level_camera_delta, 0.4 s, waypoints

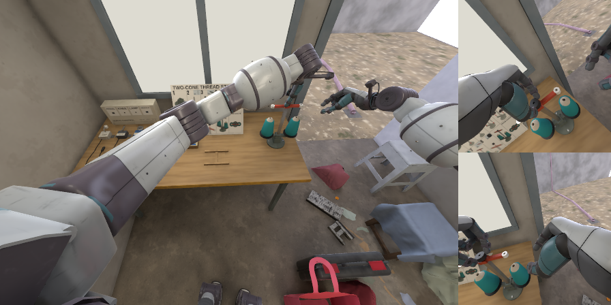R 455 471 657, -62 74 25, 37 0 93, 20, tips 21 30 153, 23 86 154, 8 54 93. L 287 460 690, -1 100 0, -13 0 -99, 6, tips 11 -39 153, 32 -77 155, 9 -55 88. Base. Camera 752, 0 78 63, 100 0 0

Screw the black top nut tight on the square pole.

R500500500500500500501t500500500i500500500m500500500 L500500500500500500494t493495500i507505500m500500499 B500500500
